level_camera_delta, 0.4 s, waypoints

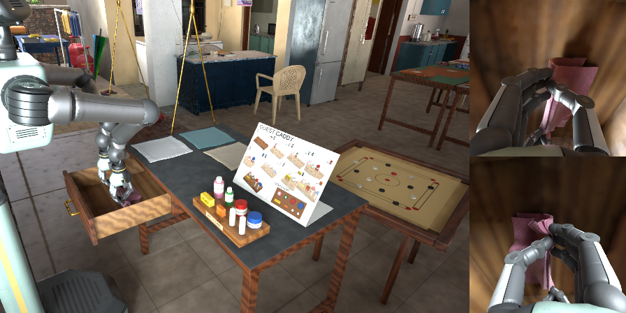R -483 850 1221, 1 100 -1, -80 0 -61, 1, tips 0 -1 141, 23 10 144, 0 18 147, -23 10 144. L -589 848 1356, 0 100 1, 79 0 61, 0, tips 0 8 143, 23 -3 143, 0 -10 148, -23 0 145. Base. Camera 1565, 2 45 89, 100 -4 0

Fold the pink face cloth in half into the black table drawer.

R472528478500500500499t500512493i500499500m500485495r500497498 L472528479500500500499t500485492i500500500m500516494r500506497 B500500500
